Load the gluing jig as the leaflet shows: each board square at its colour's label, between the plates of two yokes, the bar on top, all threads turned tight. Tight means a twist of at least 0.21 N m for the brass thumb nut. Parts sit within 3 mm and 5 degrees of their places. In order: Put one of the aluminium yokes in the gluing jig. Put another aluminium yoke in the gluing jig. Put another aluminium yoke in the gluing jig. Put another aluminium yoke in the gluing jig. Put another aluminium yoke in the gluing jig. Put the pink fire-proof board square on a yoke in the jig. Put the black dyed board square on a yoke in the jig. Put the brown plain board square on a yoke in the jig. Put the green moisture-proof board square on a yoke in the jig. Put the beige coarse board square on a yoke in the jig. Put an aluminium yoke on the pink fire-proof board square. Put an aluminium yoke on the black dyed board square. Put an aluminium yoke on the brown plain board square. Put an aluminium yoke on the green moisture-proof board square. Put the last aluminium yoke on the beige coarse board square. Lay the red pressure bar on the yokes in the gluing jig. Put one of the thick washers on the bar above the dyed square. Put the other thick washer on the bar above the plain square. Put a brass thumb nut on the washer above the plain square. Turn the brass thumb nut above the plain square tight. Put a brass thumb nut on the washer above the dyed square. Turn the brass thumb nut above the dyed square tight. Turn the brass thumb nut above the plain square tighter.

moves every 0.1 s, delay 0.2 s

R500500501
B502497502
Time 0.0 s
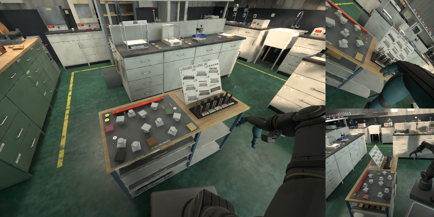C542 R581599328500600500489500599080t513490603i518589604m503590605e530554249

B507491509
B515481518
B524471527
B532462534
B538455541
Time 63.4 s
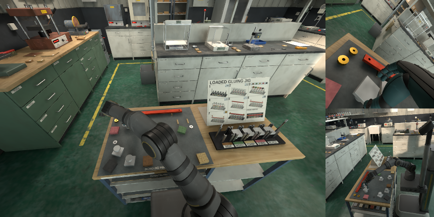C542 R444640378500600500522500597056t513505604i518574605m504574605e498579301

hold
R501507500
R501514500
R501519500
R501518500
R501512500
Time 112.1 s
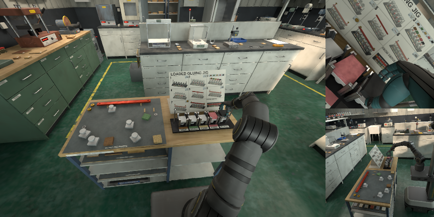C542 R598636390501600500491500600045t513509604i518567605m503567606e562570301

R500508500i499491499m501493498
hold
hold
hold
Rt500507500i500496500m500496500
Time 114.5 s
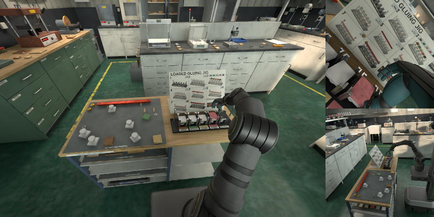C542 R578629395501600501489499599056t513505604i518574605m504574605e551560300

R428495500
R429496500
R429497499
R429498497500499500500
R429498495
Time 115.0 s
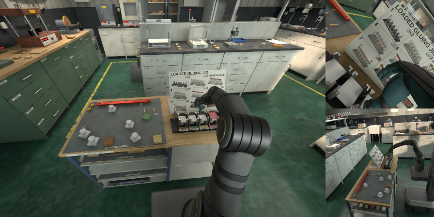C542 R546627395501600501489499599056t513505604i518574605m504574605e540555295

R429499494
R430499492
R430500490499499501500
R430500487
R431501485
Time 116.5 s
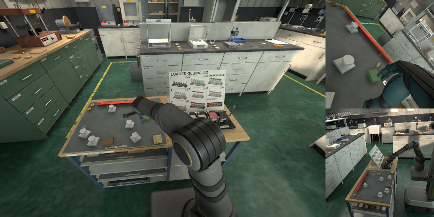C542 R464629374501600500486500599056t513505604i518574605m504574605e514557289

R437509469
R438510470
R438512471
R440514473
R448517478
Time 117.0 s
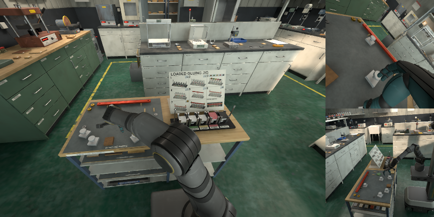C542 R438632361501600500486500599056t513505604i518574605m504574605e502563289

R460519484
R476517491
hold
R496504499
hold
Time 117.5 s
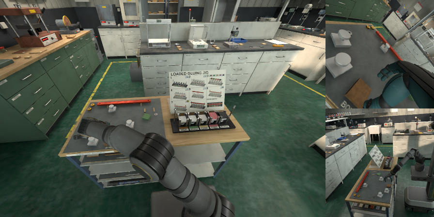C542 R420639354501600500486500599056t513505604i518574605m504574605e492571290

hold
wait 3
R502499501
hold
hold
hold
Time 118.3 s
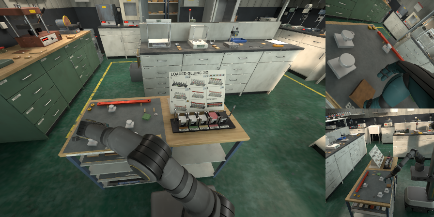C542 R419640354500600500485500599056t513505604i518574605m504574605e491571290

hold
R501509500
R501519500
R501528500
R501530501
R501527501
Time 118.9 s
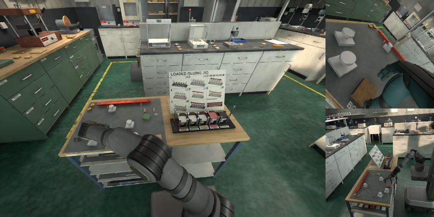C542 R419644354500600500485500599056t513505604i518574605m504574605e490573290

R501521501
R501513500
hold
hold
hold
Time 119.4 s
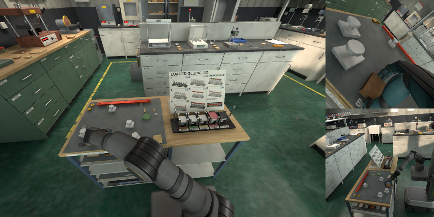C542 R420653354500600500485500599056t513505604i518574605m504574605e488575291

hold
Rt500505500i500495500m499495500
hold
Rt500505500i500495500m500495500
Rt500505500i500495500m500495500
Rt499500500i501500500m500495500
Rt500505500i500498500m500499500
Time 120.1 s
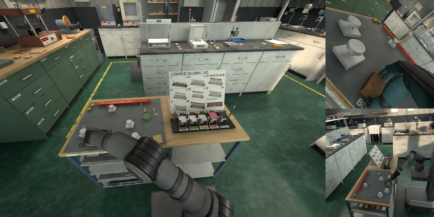C542 R420653354500600500485500599047t513509605i518568605m503568606e488575291

Rt500511499i500495499m500498499
Rt501516498i499491499m500497499
R502494501
R506485502t501515498i500490499m500493499
R516474506
R530466510
R543462514
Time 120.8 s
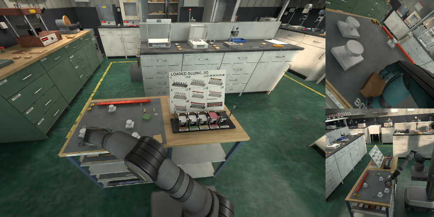C542 R421649354500600500485500599045t513510604i518568605m503568605e490573290

R551460516
R555461518
R557462519500501500500
R559464519
R560465519
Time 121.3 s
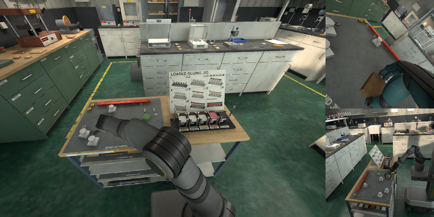C542 R443632362500600500486499599045t513510604i518568605m503568605e505560288

R560467519
R560468520499501500500
R561470520
R562471520
R563473520500501499500
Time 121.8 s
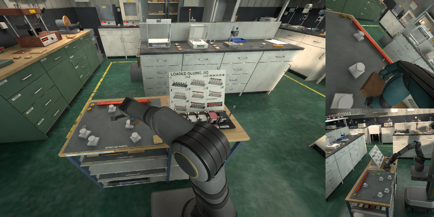C542 R465620369499600500487500599045t513510604i518568605m503568605e519553284

R564475520
R564478521500502499500
R565481521
R566485522
R567489522500501500500
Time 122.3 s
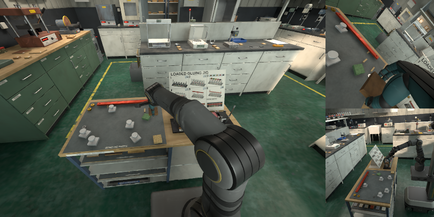C542 R490610377500600500488500599045t513510604i518568605m503568605e528551281

R567496522
R566505521500501500500
R563518520
R557531519
R546544515500501500500
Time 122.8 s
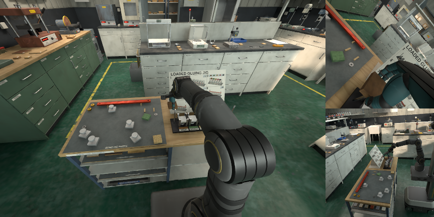C542 R517610385500600500489500599045t513510604i518568605m503568605e532551283

R533553511
R521553506
R511546503
R505532502
hold
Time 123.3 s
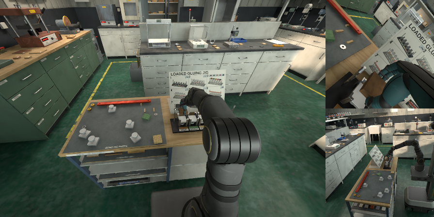C542 R531629390500600500490500600045t513510604i518568605m503568605e533554291

R501507500
hold
hold
hold
hold
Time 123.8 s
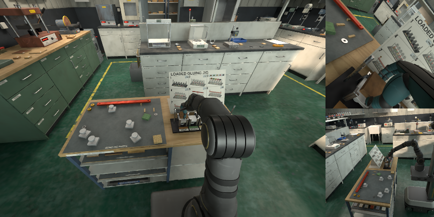C542 R531634390500600500490500599045t513510604i518568605m503568605e533554293

hold
hold
R499499500
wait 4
R501502501
R501505501
R501506501
R500506500
